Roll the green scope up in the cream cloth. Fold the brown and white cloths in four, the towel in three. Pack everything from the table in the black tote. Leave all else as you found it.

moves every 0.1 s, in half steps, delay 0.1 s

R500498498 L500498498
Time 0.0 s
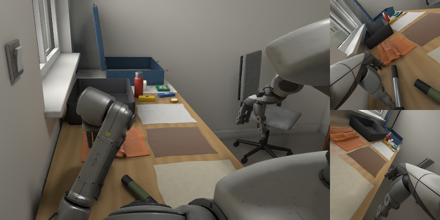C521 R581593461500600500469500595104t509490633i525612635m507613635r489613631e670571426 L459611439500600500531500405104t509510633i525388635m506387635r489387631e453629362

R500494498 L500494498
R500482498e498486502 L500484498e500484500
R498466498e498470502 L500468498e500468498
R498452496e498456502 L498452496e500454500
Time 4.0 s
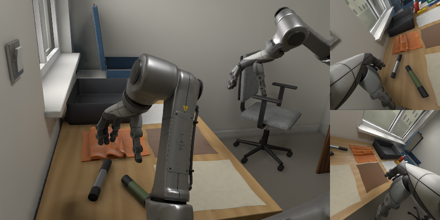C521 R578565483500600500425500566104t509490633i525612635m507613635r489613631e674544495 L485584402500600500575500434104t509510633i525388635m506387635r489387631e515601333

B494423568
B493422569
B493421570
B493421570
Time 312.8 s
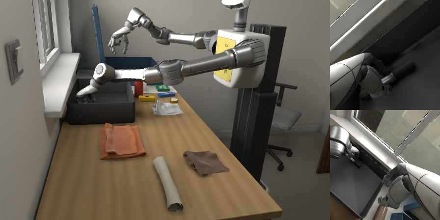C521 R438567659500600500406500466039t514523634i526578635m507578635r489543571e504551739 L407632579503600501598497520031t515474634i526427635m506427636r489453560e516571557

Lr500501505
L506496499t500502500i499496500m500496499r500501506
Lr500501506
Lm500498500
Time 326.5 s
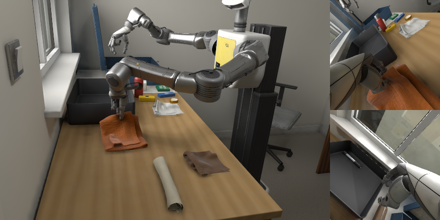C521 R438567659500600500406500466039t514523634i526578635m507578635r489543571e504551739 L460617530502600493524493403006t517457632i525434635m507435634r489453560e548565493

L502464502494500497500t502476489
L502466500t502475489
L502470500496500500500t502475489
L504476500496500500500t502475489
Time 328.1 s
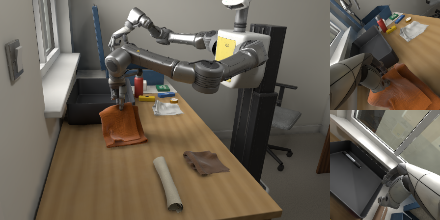C521 R438567659500600500406500466039t514523634i526578635m507578635r489543571e504551739 L460606530503599487524487404006t517458633i526435635m506436635r489453560e546558493

Lt503473487
Lt503472487i498516494
L502496500t503472487
Lt503472487
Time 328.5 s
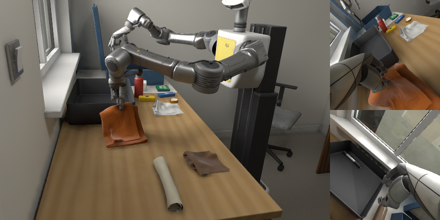C521 R438567659500600500406500466039t514523634i526578635m507578635r489543571e504551739 L460606530503599487524487404006t517458633i525435635m508436635r489453560e546558493

Lt503472487
L504498500t503472487
L504498500500502500500t503472487
Lt503472487
Lt503472487
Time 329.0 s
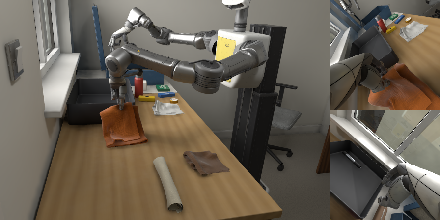C521 R438567659500600500406500466039t514523634i526578635m507578635r489543571e504551739 L460606530503599487523487404005t517458633i526436635m508436635r489453560e547558493

Lt503472487
Lt503472487
L502496500t503472487
L502488500t503472487
L502478500t503472487
L502468500t503472487
L502464500t503472487
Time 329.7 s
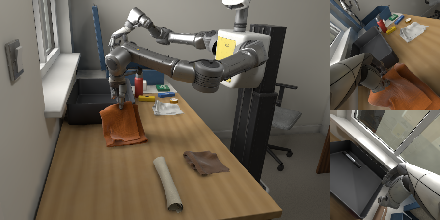C521 R438567659500600500406500466039t514523634i526578635m507578635r489543571e504551739 L460604530503599487523487404005t517458633i526436635m508436635r489453560e546557493

L502460500t503472487
L502458502498500500500t503472487
L502456502t503472487
L504458502t503472487
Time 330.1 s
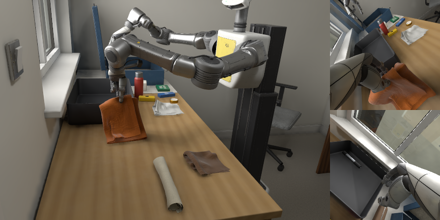C521 R438567659500600500406500466039t514523634i526578635m507578635r489543571e504551739 L460596530503599487523486404005t517458633i526436635m508436635r489453560e546553493

L504458502t503472487
L502458502t503472487
L502458500t503472487
L502456502t503472487
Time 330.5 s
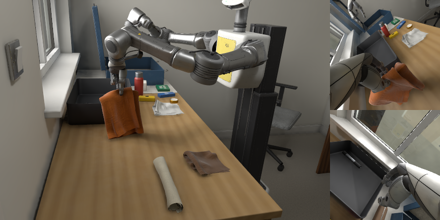C521 R438567659500600500406500466039t514523634i526578635m507578635r489543571e504551739 L460588531503599486523486404005t517458633i526436635m508436635r489453560e545549494

L502456504498502500500t503472487
L502458504t503472487
L501458506t503472487
L501458506498500498500t503472487
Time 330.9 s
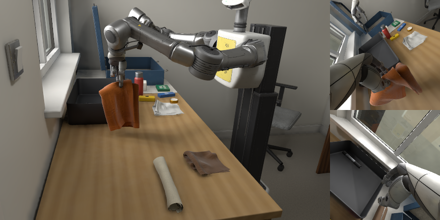C521 R438567659500600500406500466039t514523634i526578635m507578635r489543571e504551739 L460579531503599486523485404005t517458633i526436635m508436635r489453560e544545495

L499458508t503472487e484472517
L499458510496502500500t503472487
L501458512t503472487
L501460512498502500500t503472487
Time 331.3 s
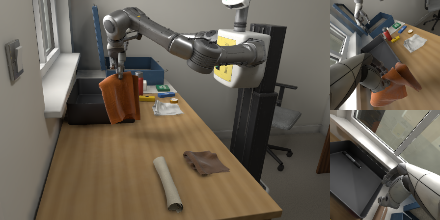C521 R438567659500600500406500466039t514523634i526578635m507578635r489543571e504550739 L459571533504599484522484404005t517458633i526436635m508436635r489453560e542540497

L499460514t503472487
L498464518498502500500t503472487
L496466524t503472487
L495472530500502500500t503472487
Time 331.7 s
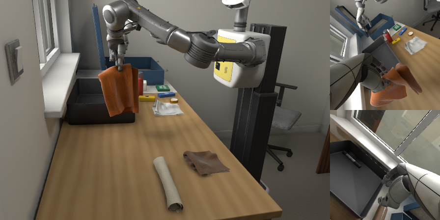C521 R438567659500600500406500466039t514523634i526578635m507578635r489543571e504551739 L459563536504598483521482404005t517458633i526436635m508436635r489453560e539535500

L495478534t503472487
L495482534500502500500t503472487
L495486532t503472487
L495490528500502500500t503472487
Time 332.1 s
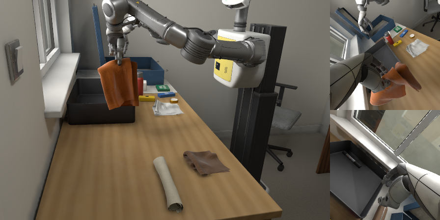C521 R438567659500600500406500466039t514523634i526578635m507578635r489543571e504551739 L457559542504598483520482404005t517458633i526436635m508436635r489453560e536533504

L496492520t503472487
L499496514t503472487
Lt503472487
Lt503472487
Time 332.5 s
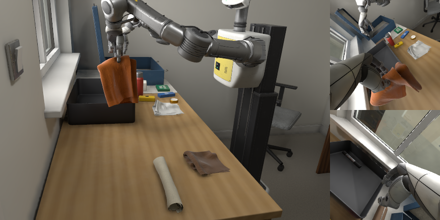C521 R438567659500600500406500466039t514523634i526578635m507578635r489543571e504551739 L455557547504598483520482404005t517458633i526436635m508436635r489453560e534532507

Lt503472487
Lt503472487
Lt503472487
Lt503472487
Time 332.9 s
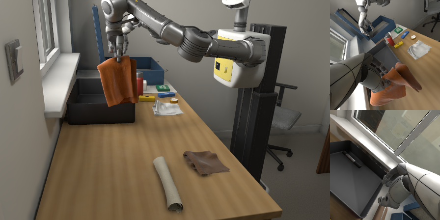C521 R438567659500600500406500466039t514523634i526578635m507578635r489543571e504551739 L455557547504598483520482404005t517458633i526436635m508436635r489453560e534532507

Lt503472487
L504498498t503472487
Lt503472487
Lt503472487
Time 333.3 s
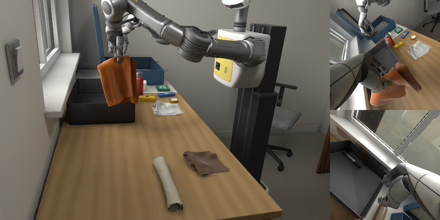C521 R438567659500600500406500466039t514523634i526578635m507578635r489543571e504551739 L455557547504598483520482404005t517458633i526436635m508436635r489453560e534532507

Lt503472487
Lt503472487
Lt503472487
Lt503472487
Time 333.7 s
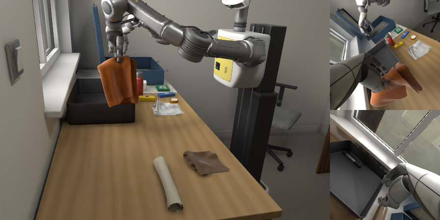C521 R438567659500600500406500466039t514523634i526578635m507578635r489543571e504551739 L456557547504598483520482404005t517458633i526436635m508436635r489453560e534532507

Lt503472487
Lt503472487
Lt503472487
Lt503472487
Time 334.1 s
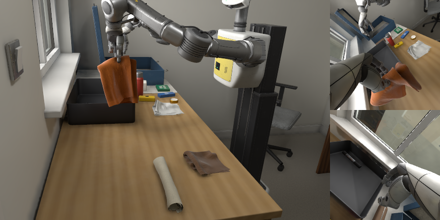C521 R438567659500600500406500466039t514523634i526578635m507578635r489543571e504551739 L456557547504598483520482404005t517458633i526436635m508436635r489453560e534532507

Lt503472487
Lt503472487
Lt503472487
Lt503472487
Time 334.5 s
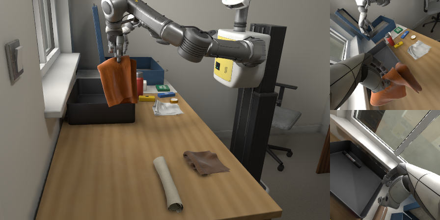C521 R438567659500600500406500466039t514523634i526578635m507578635r489543571e504551739 L456557547504598483520482404005t517458633i526436635m508436635r489453560e534532507

Lt503472487
Lt503472487
Lt503472487
Lt503472487
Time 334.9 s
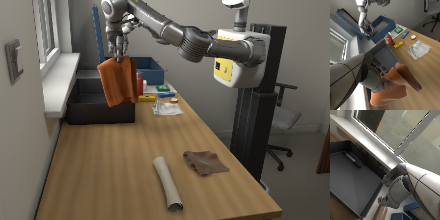C521 R438567659500600500406500466039t514523634i526578635m507578635r489543571e504551739 L456557547504598483520482404005t517458633i526436635m508436635r489453560e534532507

Lt503472487
Lt503472487
Lt503472487
Lt503472487
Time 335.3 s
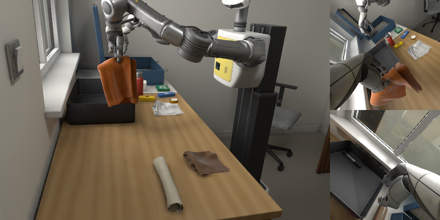C521 R438567659500600500406500466039t514523634i526578635m507578635r489543571e504551739 L456557547504598483520482404005t517458633i526436635m508436635r489453560e534532507

Lt503472487
Lt503472487
Lt503472487
Lt503472487
Lt503472487
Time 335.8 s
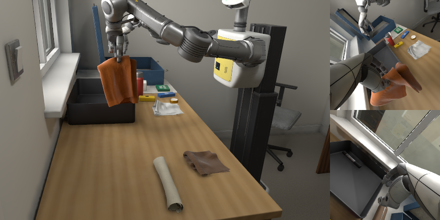C521 R438567659500600500406500466039t514523634i526578635m507578635r489543571e504551739 L456557547504598483520482404005t517458633i526436635m508436635r489453560e534532507

Lt503472487
L502498500t503472487
L499498508t503472487
L494498518t503472487
L489498525t503472487
L487498531t503472487e483492528
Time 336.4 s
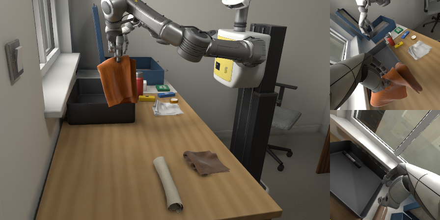C521 R438567659500600500406500466039t514523634i526578635m507578635r489543571e504551739 L455557549504598483520482404005t517458633i526436635m508436635r489453560e533532508

L487498533t503472487
L486498535t503472487
L486500535502502502500t503472487
L486500535t503472487
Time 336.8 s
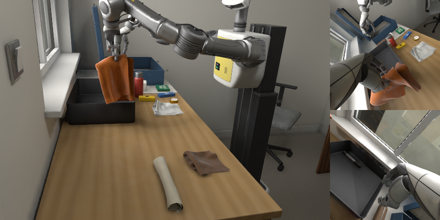C521 R438567659500600500406500466039t514523634i526578635m507578635r489543571e504551739 L451558555504598483520482404005t517458633i526436635m508436635r489453560e529531513

L488502535t503472487
L490508535t503472487
L495518530t503472487
L498526524t503472487
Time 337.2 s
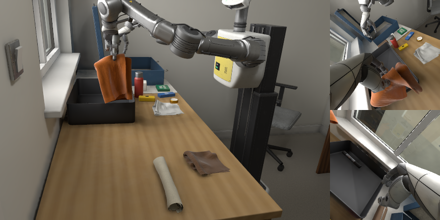C521 R438567659500600500406500466039t514523634i526578635m507578635r489543571e504551739 L448559563503599483519483403005t517458633i526436635m508436635r489453560e526531518

L500532518t503472487
L501534512t503472487
L503536506t503472487
L504538502500500500500t503472487
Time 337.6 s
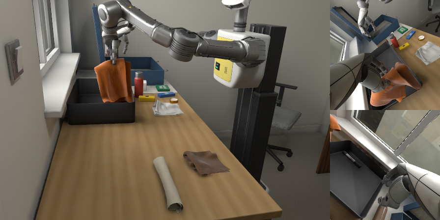C521 R438567659500600500406500466039t514523634i526578635m507578635r489543571e504551739 L447565567503599483519483403005t517458633i526436635m508436635r489453560e525535519

L502538500t503472487
L504538498498500500500t503472487
L504538498t503472487e496514502
L504538498498500500500t503472487
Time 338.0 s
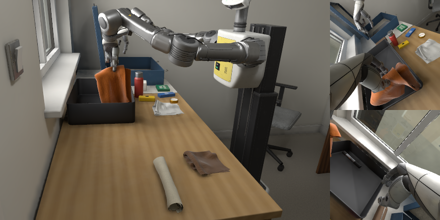C521 R438567659500600500406500466039t514523634i526578635m507578635r489543571e504551739 L447574568504598483520482404005t517458633i526436635m508436635r489453560e525540518

L502538498496502500500t503472487
L502538500496502500500t503472487
L502536502496500500500t503472487
L503536506494500499500t503472487
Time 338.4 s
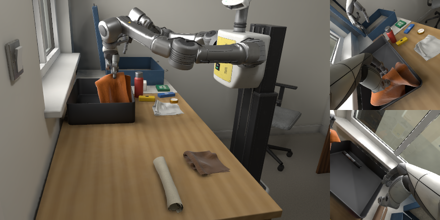C521 R438567659500600500406500466039t514523634i526578635m507578635r489543571e504551739 L447582568504598480519480404005t517458633i526436635m508436635r489453560e525543518

L503536510492500499500t503472487
L500536516492500499500t503472487
L498532522494500499500t503472487
L497528526496500500500t503472487
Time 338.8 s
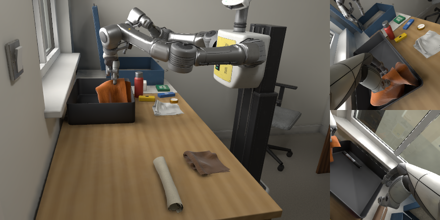C521 R438567659500600500406500466039t514523634i526578635m507578635r489543571e504551739 L447590570505597476519475405005t517458633i526436635m508436635r489453560e524547520

L497522530496502500500t503471487
L497518532496502500500t503471487
L497516534t503471487
L497516534498500500500t503471486m498514493
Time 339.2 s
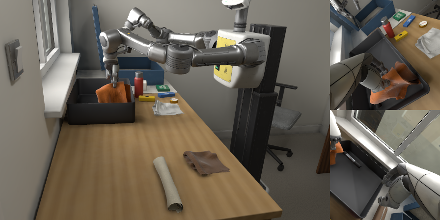C521 R438567659500600500406500466039t514523634i526578635m507578635r489543571e504551739 L445595576506596473519472406005t517458634i526436635m508437635r489453560e521549525

L497516534t503471486
L497518532t503471486
L497520530t503471486
L497522530502500502500t503471486
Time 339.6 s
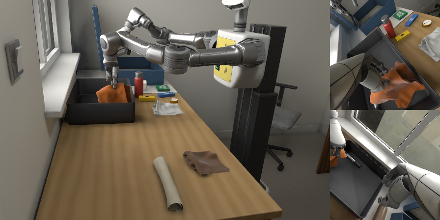C521 R438567659500600500406500466039t514523634i526578635m507578635r489543571e504551739 L444599583506596471519471406005t517458634i526436635m506436635r489453560e519551531

L497522530504500502500t503471486e491510525
L497522528504500502500t503471486
L497522528506500503500t503471486
L499524526506500503500t503471486
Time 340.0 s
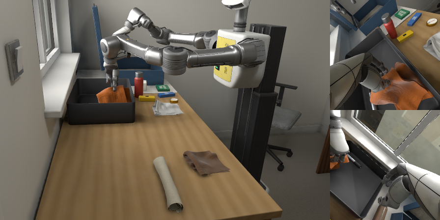C521 R438567659500600500406500466039t514523634i526578635m507578635r489543571e504551739 L442604589505596473519473406005t517458634i526436635m506436635r489453560e517553535

L499526526508500501500t503471486
L499526526508500501500t503471486
L498526524510500503500t503471486
L498526524510500503500t503471487
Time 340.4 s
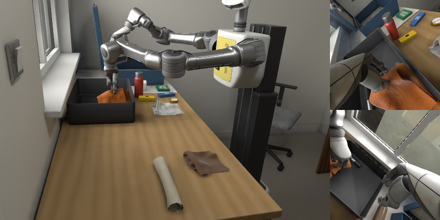C521 R438568659500600500406500466039t514523634i526578635m507578635r489543571e504551739 L441610595505597478519477404005t517458634i526436635m506436635r489453560e517557538

L498528522512500503500t503471487
L500528520514500503500t503471487
L500526516514500503500t503472487
L501522514512500503500t503472487
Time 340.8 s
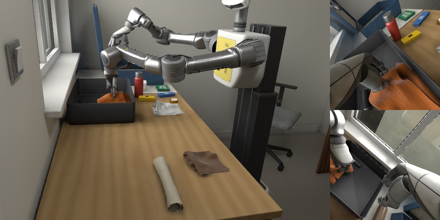C521 R438567659500600500406500466039t514523634i526578635m507578635r489543571e504551739 L440616600503599486519485403005t517457634i526436635m506436635r489453560e517563540

L501514510510500503500t503472487
L501510506508500503500t503472487
Lt503472487
L502500500502500500500t503472487
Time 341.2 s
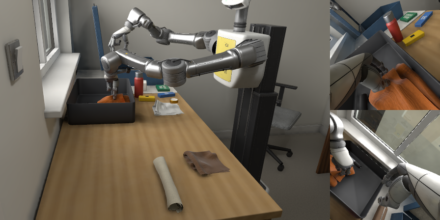C521 R438567659500600500406500466039t514523634i526578635m507578635r489543571e504551739 L440620603501600492520492402005t517457634i526436635m506436635r489453560e518567540

Lt503472487
Lt503472487
L504496498t503472487
L504498498t503472487
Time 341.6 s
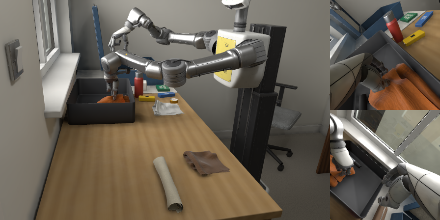C521 R438568659500600500406500466039t514523634i526578635m507578635r489543571e504551739 L440620604501600493520493402005t517457634i526436635m506436635r489453560e518567541

L504502496504500500500t503472487
L502508498506500501500t503472487
L502512496506498503500t503472487
L504516498506498503500t503472487
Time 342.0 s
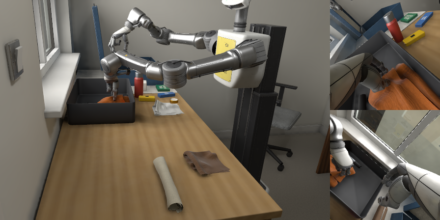C521 R438567659500600500406500466039t514523634i526578635m507578635r489543571e504551739 L439622603501600496520495402005t517457634i526436635m506436635r489453560e519568540

L504518496508500501500t503472487
L502518498508500501500t503472487
L502520498t503472487
L504520496504500502500t503472487
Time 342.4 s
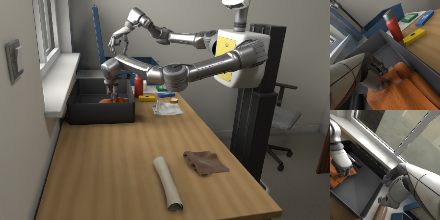C521 R438567659500600500406500466039t514523634i526578635m507578635r489543571e504551739 L439626603500600500520500402005t517457633i526436635m506436635r489453560e520572539

L504516496t503472487
L505512494t503472487
L504508496502500500500t503472487
L502508496t503472487
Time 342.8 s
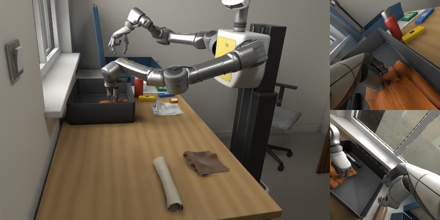C521 R438567659500600500406500466039t514523634i526578635m507578635r489543571e504551739 L440629603499600501520501402005t517457633i526435635m506436635r489453560e521574539

Lt503472487
Lt503472487
Lt503472487
Lt503472487
L504502498t503472487
Lt503472487
Lt503472487
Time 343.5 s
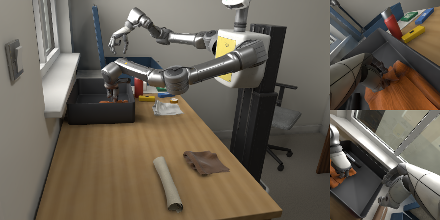C521 R438567659500600500406500466039t514523634i526578635m507578635r489543571e504551739 L440629603499600502520502402005t517457633i526435635m507436635r489453560e521575539

L502500498t503472487
Lt503472487
Lt503472487
Lt503473487m499515493
L504502500t502481492i497512496m500511495r500502503
L502504502t500496498i498505498m500504498r500501505
L502504504t499507501i499499500m500498500r500502509
L501502506i500501500m500499500r500501506
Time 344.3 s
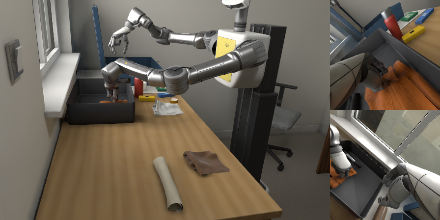C521 R438567659500600500406500466039t514523634i526578635m507578635r489543571e504551739 L440629603499600502520502402006t517458634i526435635m507436635r489455563e521575539

L501502506t499509501i500497500m500496500r500501505
L502502504t499506501i500498500m500498500r500501503
L504502504t499509500i500494500m500495500
L504500504t499506500i500497500m500497500
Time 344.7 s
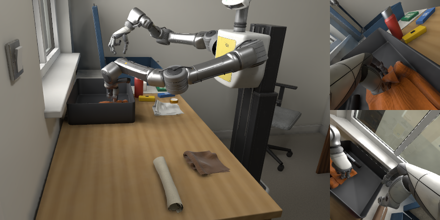C521 R438567659500600500406500466039t514523634i526578635m507578635r489543571e504551739 L439630605499600502520502402016t516465634i525433635m507432635r489456571e520575540

L501500506t499509500i500494500m500495500
L501500506i500498500m500498500
L502500504t499508500i500497500m500497500
L502500504t499508500i500498500m500498500
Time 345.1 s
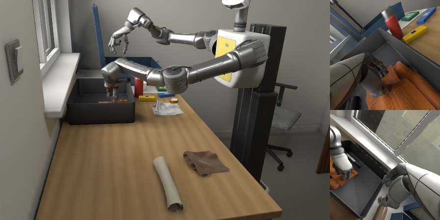C521 R438567659500600500406500466039t514523634i526578635m507578635r489543571e504551739 L439630606500600502520502402028t515472634i525427635m507427635r489457571e520575542

L502500504t499507500i500497500m500497500
L502500504t499507501i500497500m500497500
L502500504t499506501i500497500m500497500
L502500504t499506501i500496500m500496500
